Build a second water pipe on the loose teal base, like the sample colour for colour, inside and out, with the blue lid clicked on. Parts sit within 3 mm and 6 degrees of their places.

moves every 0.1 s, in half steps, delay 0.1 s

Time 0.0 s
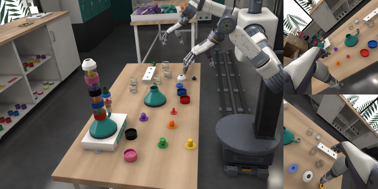C529 R540623620500600500403500522096t515488623i521606624m504606625r487607622l472604602e591577693 L557615504500600500597500478096t515512623i521394624m504394625r487393622l472396602e634624477

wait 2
Li501500500r500511501l500502501
Li502500500m501500500r500542494l502524507
Li502500500m502500500r502563467l506554496
Lr503549448l507560468
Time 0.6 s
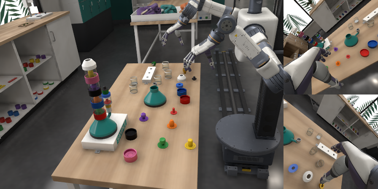C529 R540623620500600500403500522096t515488623i521606624m504606625r487607622l472604602e591577693 L557615504500600500598500478096t515512623i523395624m505394625r488439612l474425609e634624477

Lr502522458l505537455
Lr501503481l501510466
Ll500500486
Lr500500498l500498495
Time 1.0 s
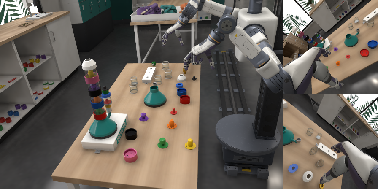C529 R540623620500600500403500522096t515488623i521606624m504606625r487607622l472604602e591577693 L557615504500600500598500478096t515512623i523394624m506394625r490461571l478462563e634624477

Lr500499496l501499497
Ri501500500r500489501l500498501
Ri502500500m501500500r500458494l502476507 Lr500500498l500500499
Ri502500500m502500500r502437467l506446496 Lr500500499
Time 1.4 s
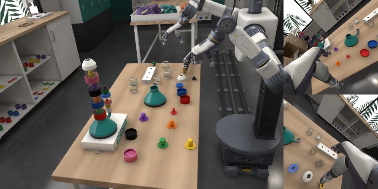C529 R540623620500600500403500522096t515488623i522605624m504606625r487589622l472597606e591577693 L557615504500600500597500478096t515512623i523394624m506394625r490460567l479461560e634624477

Rm502500500r503451448l507440468
Rl505463455
Rl501490466
Rl500500486
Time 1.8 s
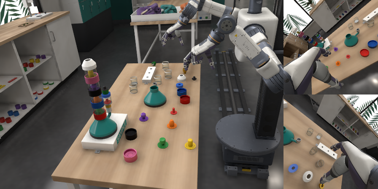C529 R540623620500600500403500523096t515488623i523606624m506606625r490540571l479538566e591577693 L557615504500600500597500478096t515512623i523394624m506394625r490460566l479461560e634624477

Rr500500498l500502495
Rr500501496l500501497 B500500505
B500500518
B500500535
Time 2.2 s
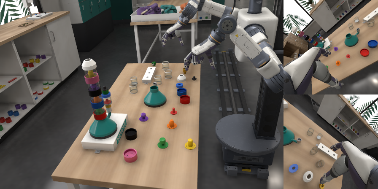C529 R539623617500600500402500520096t515488623i523606624m506606625r490541567l478539560e590577692 L560614501500600500598500480096t515512623i523394624m506394625r490460566l479461560e637624476

B500500550
B500500561
B500500565
B500500566
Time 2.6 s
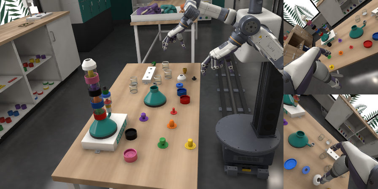C529 R540623594500600500400500503096t515488623i523606624m506606625r490541567l478539560e577577676 L580615483500600500600500497096t515512623i523394624m506394625r490460566l479461560e661624472

B500500560
B500500550
B500500535
B500500518
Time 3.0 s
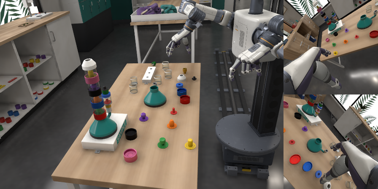C529 R545623574500600500401500488096t515488623i523606624m506606625r490541567l478539560e568577661 L601615471500600500599500513096t515512623i523394624m506394625r490460566l479461560e683624472

hold
hold
hold
hold
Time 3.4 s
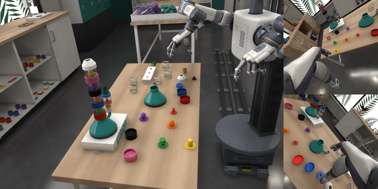C529 R545623573500600500401500487096t515488623i523606624m506606625r490541567l478539560e568577660 L602614471500600500599500513096t515512623i523394624m506394625r490460566l479461560e684624472

hold
L499500502
L495500506
L489502512e486502497
L483502521502502501500e479506496
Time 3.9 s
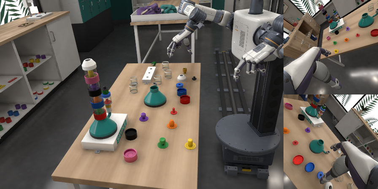C529 R545623573500600500401500487096t515488623i523606624m506606625r490541567l478539560e567577660 L601615472500600500599500513096t515512623i523394624m506394625r490460566l479461560e683624472

L478500527e471504495
L472500533503502499500e472500493
L472498538e468498493
L474496538500502500500e470496494
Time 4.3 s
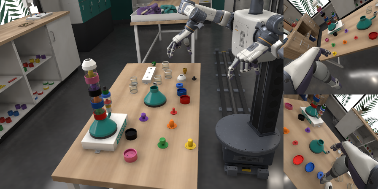C529 R545623573500600500401500487096t515488623i523606624m506606625r490541567l478539560e567577660 L596615478500600502599500512096t515512623i523394624m506394625r490460566l479461560e677624471

L476494535e470498494
L479496532e476494495
L485494526e482492495
L490496520498500499500e488494496
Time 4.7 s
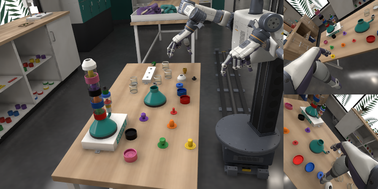C529 R545623573500600500401500487096t515488623i523606624m506606625r490541567l478539560e567577660 L592614484500600501599500512096t515512623i523394624m506394625r490460566l479461560e672623470

L494496513e490496497
hold
hold
hold
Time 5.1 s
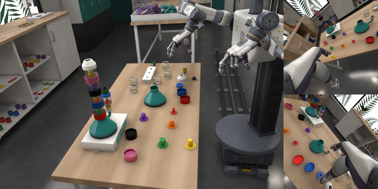C529 R545623573500600500401500487096t515488623i523606624m506606625r490541567l478539560e567577660 L591613486500600500599500512096t515512623i523394624m506394625r490460566l479461560e671622469

R504510515500498500500t500510501i500486501m500489500 L491516513t500490501i500514501m500511500
R507522530500496500500t500512501i500485501m500488500 L478532531t500488501i500515501m500512500
R509534549500492500500t500514501i500488500m500488500 L465548552500502500500t500487501m500512500
R511542562500486500500t500512500i501489500m500488500 L457558563t500495500m500505500
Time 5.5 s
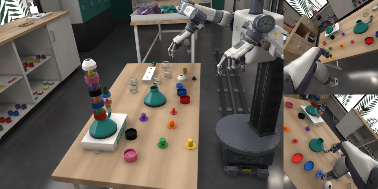C529 R546627578500600500401500484077t515500624i523591625m506594625r490541567l478539560e567579666 L587619491501600500599499511078t515500624i523409625m506406625r490460566l479461560e671622469

R515548572500480500500t500512500i501488500m500488500 L451564571m500501500
R517550578500478500500t500512500i500488500m500488500 L447566574499502502500t500494500i500503500m500502500r500500499l500500499
R518550581500476500500t500510500i500495500m500494500 L446566576t500499500i501500500m501500500l501500500
R518550581501476498500t500503500i500497500m500495500 L446566576502502501500t500495500i500502500m500503500l500500499
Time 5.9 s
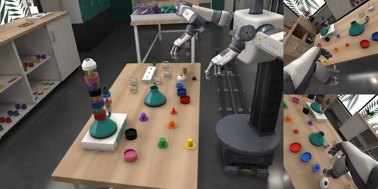C529 R549637593499600500405499470049t515515625i524577625m506580625r490541567l478539560e567585685 L577632506500600500599500510071t515495624i523411625m506408625r490460566l479461559e669611468

R519548579501476498500t500502500m500496500 L446564576502502501500t500501500i500499500m500501500l500501500
R517548578501476498500t500501500i500497500m500498500r500500499l501500499 L446564576501504503500e428366520
R518548581500474500500t500508499i499495499m500496499r500500497l501500498 L445564578499504502500r500500501l500500501e402384529
R518550581500474500500t500502500i500499500m500498500r500500499l501500500 L445564578502504501500
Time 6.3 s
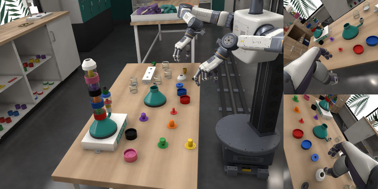C529 R553647609500600500411500454043t515518624i524574625m506577625r490541565l479539559e573593704 L567645521500600499600500508071t515496624i523410625m506410625r490460566l478461559e656584471

R519550581500476500500t500499500i500502500m501500500r500500501 L444564579502504501500t500501500
R518548581498476499500m500501500l500500501 L443564579
R518546581499476497500m500501500 L443566577501504503500
R519546579501478498500 L447568574
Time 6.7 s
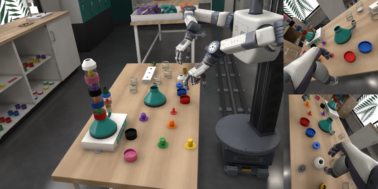C529 R557657626500600500421500439044t515517624i524576625m506576625r490541566l479539560e586601724 L556658537500600500600500506072t515497624i523410625m506410625r490460567l478461560e630574482

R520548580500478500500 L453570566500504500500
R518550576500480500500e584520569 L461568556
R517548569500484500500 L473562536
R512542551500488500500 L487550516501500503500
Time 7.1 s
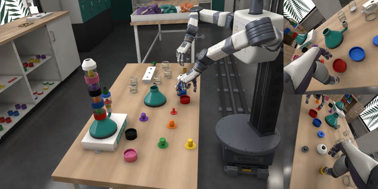C529 R561666641500600500430500429044t515517624i524576625m506576625r490541566l479539560e602606737 L548672548501600499600499504072t515497624i523410625m506410625r490460567l478461560e612578491

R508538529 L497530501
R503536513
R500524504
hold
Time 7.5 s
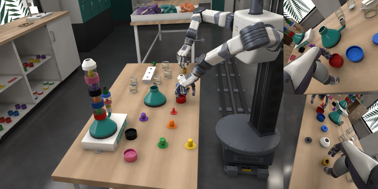C529 R562673645500600500432500427044t515517624i524576625m506576625r490541566l479539560e606608739 L548676548500600500600500504072t515497624i523410625m506410625r490460567l478461560e610581491

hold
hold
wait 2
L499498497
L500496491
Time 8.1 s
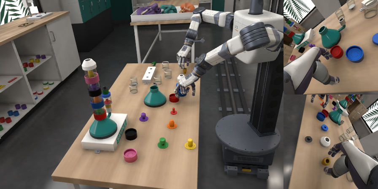C529 R562673645500600500432500427044t515517624i524576625m506576625r490541566l479539560e606608739 L548676548500600500600500504072t515497624i523410625m506410625r490460567l478461560e610581491

L501492480500496500500
L503490468502494501500
L505486458502492501500e533490479
L508482448503490504500e541486476
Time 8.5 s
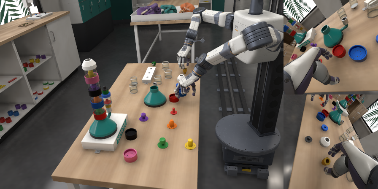C529 R562673645500600500432500427044t515517624i524576625m506576625r490541566l479539560e606608739 L548674544500600501600500506072t515497624i523410625m506410625r490460567l478461560e615580488

L509478442503488504500e549484473
L512476437505486503500e560490470
L518476433508484502500e567494469
L523476433512484504500e574498468
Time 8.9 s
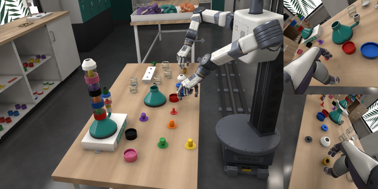C529 R562673645500600500432500427044t515517624i524576625m506576625r490541566l479539560e606608739 L550669532497600504599502515072t515497624i523410625m506410625r490460567l478461560e626578482

L527476437515482505500e581502467
L529478443517482506500e587512465
L531482453521484506500e588524468
L532486463525486508500e589532471
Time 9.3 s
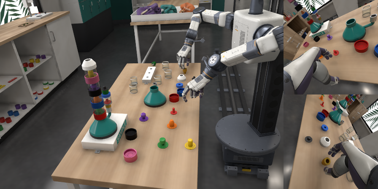C529 R562673645500600500432500427044t515517624i524576625m506576625r490541566l479539560e606608739 L556664519492598516596503529072t515497624i523410625m506410625r490460567l478461560e644580474

L531490478529486510500e589550471
L529492492532488512500e581562476
L524494505533492510500
L515494514532494512500
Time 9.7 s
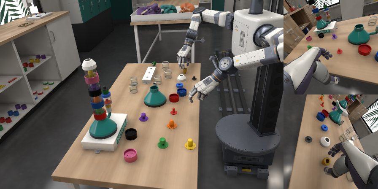C529 R562673645500600500432500427044t515517624i524576625m506576625r490541566l479539560e606608739 L561663517484593533593503537072t515497624i523410625m506410625r490460567l478461560e660592469

L504494518528496512500e547590492
L497496519520498510500e534594495
L491498513512498508500e520596501
L484502510502500505500e503592504
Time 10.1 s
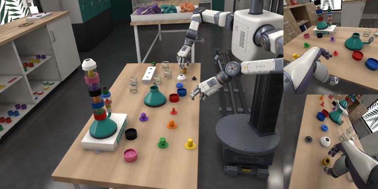C529 R562673645500600500432500427044t515517624i524576625m506576625r490541566l479539560e606608739 L561661521476584548592503539072t515497624i523410625m506410625r490460567l478461560e668610468

L479504507495502502500e487590507
L472502511490506497500e470586510
L471502512487508495500e457580514
L471500521485512495500e447570516
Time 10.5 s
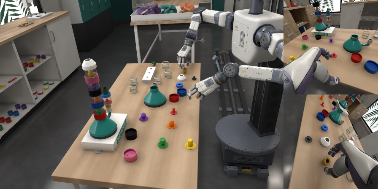C529 R562673645500600500432500427044t515517624i524576625m506576625r490541566l479539560e606608739 L557662523477586546593505537072t515497624i523410625m506410625r490460567l478461560e663627470

L471496530483516494500e437560518
L470490537481518493500
R500500500 L472486542480520495500
L475482546480522495500
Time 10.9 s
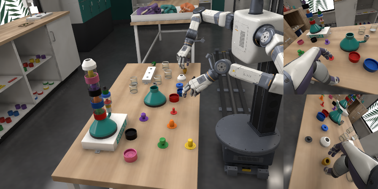C529 R562673645500600500432500427044t515517624i524576625m506576625r490541566l479539560e606608739 L552661529486592537596505526072t515497624i523410625m506410625r490460567l478461560e649638474

L476476548480524495500
L478472549479526494500
L483472547478524495500
L486470545479524498500
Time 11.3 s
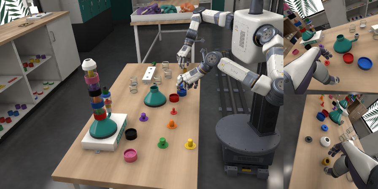C529 R562673645500600500432500427044t515517624i524576625m506576625r490541566l479539560e606608739 L547656538495597525600503508072t515497624i523410625m506410625r490460567l478461560e633642480

L488470541480522499500
L490470538481520497500
L493472532481518497500
L494474526483516498500
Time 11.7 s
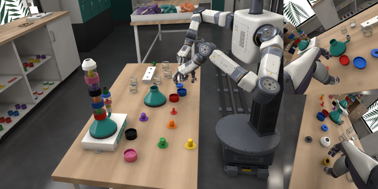C529 R562673645500600500432500427044t515517624i524576625m506576625r490541566l479539560e606608739 L545650545499599511600502493072t515497624i523410625m506410625r490460567l478461560e621640485

L495478522485512499500
L497482519489510499500
L500486513491508500500
L498490508494506499500
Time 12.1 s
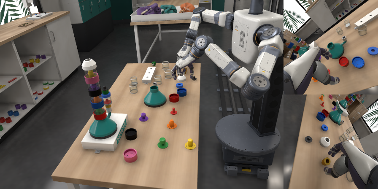C529 R562673645500600500432500427044t515517624i524576625m506576625r490541566l479539560e606608739 L545646549500600502599500485072t515497624i523410625m506410625r490460567l478461560e615637488

hold
hold
hold
L495518502500510500500
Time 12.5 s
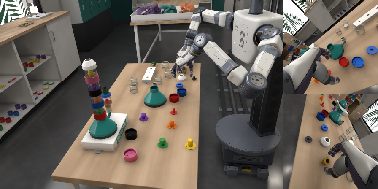C529 R562673645500600500432500427044t515517624i524576625m506576625r490541566l479539560e606608739 L545645550500600500598500483072t515497624i523410625m506410625r490460567l478461560e614637489

L487536507500522500500
L482544509500532500500
L479542510502538501500e510510498
L477540511502540501500
